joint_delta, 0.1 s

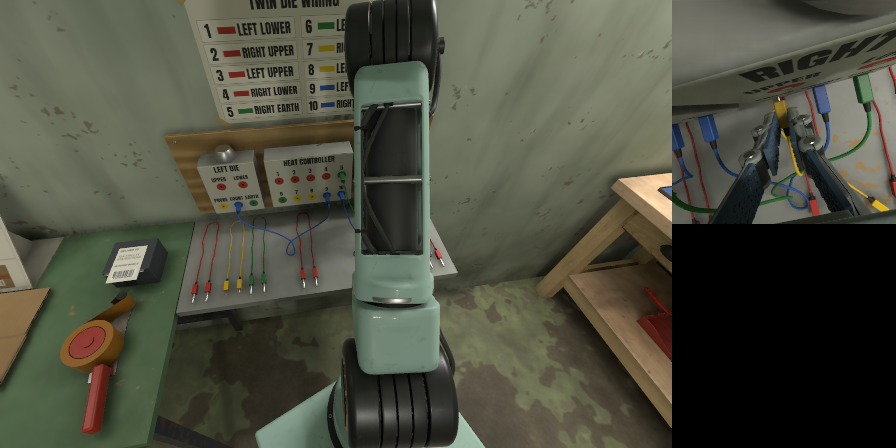R joints 27 41 -13 97 29 28 -39, 522 -339 138, 28 -10 -96, -36 -93 -1, 12. Torso joints 415. Camera -13 96 750, 58 -34 -74, -50 -87 0

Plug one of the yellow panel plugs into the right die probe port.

R497513499477501503507488
